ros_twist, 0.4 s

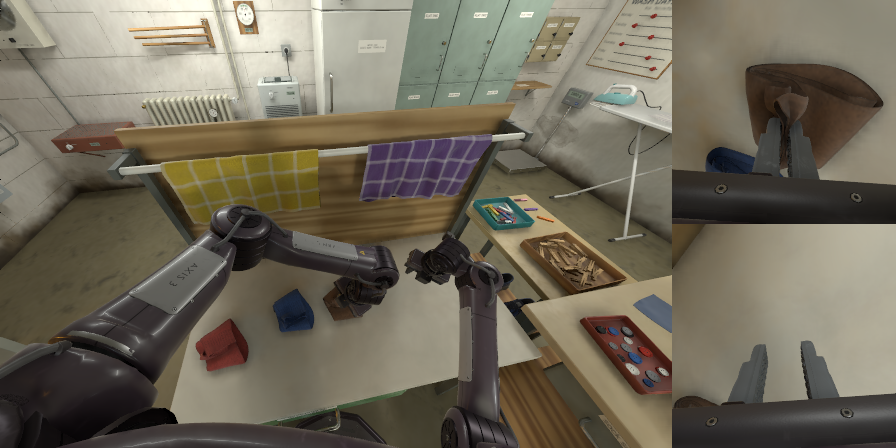R 563 -176 911, 35 13 -93, -30 -92 -24, 30. L 474 42 859, 31 31 -90, -64 -64 -44, 6. Base. Head 9 45. Camera 137 11 1525, 70 11 -71, 15 -99 0

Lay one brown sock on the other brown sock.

right_twist: {linear: {x: 0.000, y: 0.000, z: 0.000}, angular: {x: 0.00, y: 0.00, z: 0.00}}
right_gripper: {position: 0.030}
left_twist: {linear: {x: -0.028, y: -0.032, z: -0.043}, angular: {x: 0.09, y: -0.08, z: -0.06}}
left_gripper: {position: 0.004}
cmd_vel: {linear: {x: 0.000, y: 0.000}, angular: {z: 0.000}}
head: {pan: 0.00, tilt: 0.00}
